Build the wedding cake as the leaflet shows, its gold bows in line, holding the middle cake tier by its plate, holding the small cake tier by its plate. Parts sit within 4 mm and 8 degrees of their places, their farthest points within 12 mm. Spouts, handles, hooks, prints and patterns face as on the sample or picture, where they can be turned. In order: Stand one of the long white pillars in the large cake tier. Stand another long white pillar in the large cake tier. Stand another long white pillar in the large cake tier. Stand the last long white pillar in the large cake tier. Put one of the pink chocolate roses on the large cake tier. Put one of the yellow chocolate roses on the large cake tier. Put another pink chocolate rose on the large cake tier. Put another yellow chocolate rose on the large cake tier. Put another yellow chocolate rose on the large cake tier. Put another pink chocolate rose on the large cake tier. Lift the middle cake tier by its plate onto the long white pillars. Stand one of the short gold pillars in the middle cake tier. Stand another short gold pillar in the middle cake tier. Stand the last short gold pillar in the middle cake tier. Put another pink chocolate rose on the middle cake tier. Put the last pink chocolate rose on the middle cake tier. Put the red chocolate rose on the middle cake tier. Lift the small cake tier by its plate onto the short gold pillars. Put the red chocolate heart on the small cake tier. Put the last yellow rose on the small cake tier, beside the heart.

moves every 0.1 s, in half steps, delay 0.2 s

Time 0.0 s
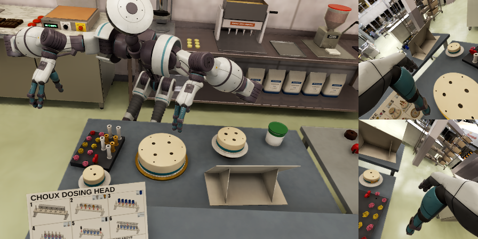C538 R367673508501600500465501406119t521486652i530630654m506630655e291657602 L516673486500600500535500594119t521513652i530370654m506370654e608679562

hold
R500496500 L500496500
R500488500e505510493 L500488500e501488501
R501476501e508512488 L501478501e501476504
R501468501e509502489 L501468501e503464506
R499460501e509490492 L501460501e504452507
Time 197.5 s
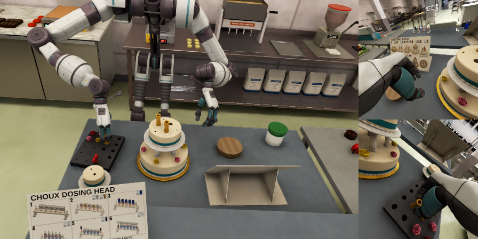C538 R423734517500600500517500401027t521534653i530582655m506582655e325649604 L544706527472593478439501580037t522471654i530413655m506413654e595701654

Rt500505500i500493500m500495500
Rt500500499i500498499m500495500
Rt500502500i500497499m500499500
Rt501508498i500493498m500499499
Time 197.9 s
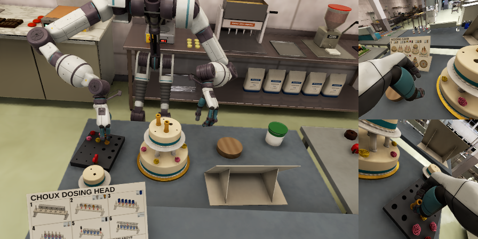C538 R423734517500600500517500401016t521539654i530575656m506576655e325649604 L544706527472593478439501580037t522471654i530413655m506413654e595701654

Rt501514496i500490497m500498498
hold
R500496500t501512497m500497499
R500476500t502512497
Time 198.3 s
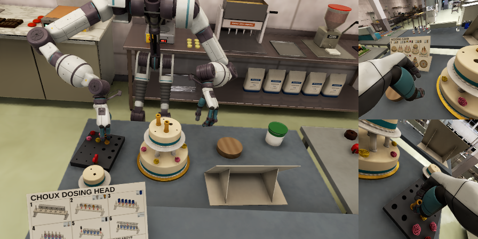C538 R423734517500600500517500401014t521540654i530573655m506575654e325649604 L544706527472593478439501580037t522471654i530413655m506413654e595701654

R503450500m501496499
R517426504500496500500t502513497
R534412507500492500500i499491497e500466482
R553414511501492501500m500496498e510470469
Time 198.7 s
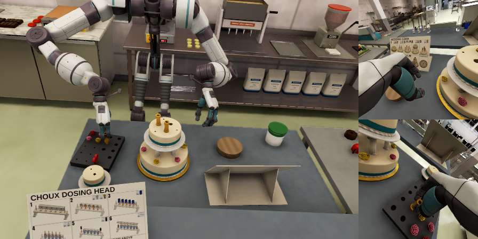C538 R423729517500600500517500401013t521540653i530573655m506575655e324647605 L544706527472593478439501580037t522471654i530413655m506413654e595701654

R567422515503492500500t503514496i499490497e522478459
R577432517503492500500t503515496e528488453
R580434517500490500500m500496498e535490449
R584436516500490500500t502516495i499489496e541490447
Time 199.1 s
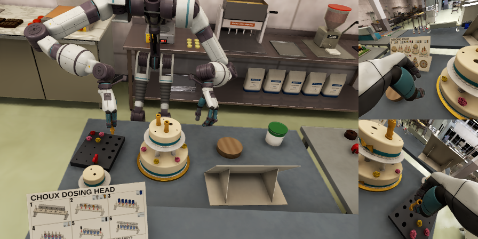C538 R434711520500600501522500402013t521540654i530573655m506575654e325641599 L544706527473593478439501579037t522471654i530413655m506413654e595701654

R584438513500492500500e548488443
R586438509500492500500e554488440
R585438501500490500500e558486439
R584438494501490499500e561480439
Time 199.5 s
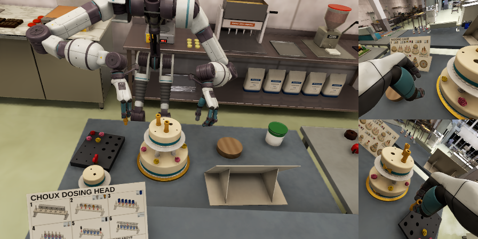C538 R449699523500600501528500404013t521540653i530573655m505575654e334639588 L544705527473593478439501579037t522471654i530413655m506413654e595701654

R583438487501490499500e564476440
R580436479500492500500e568474441
R579438471500492500500e571472444
R577438466500490500500e569470448
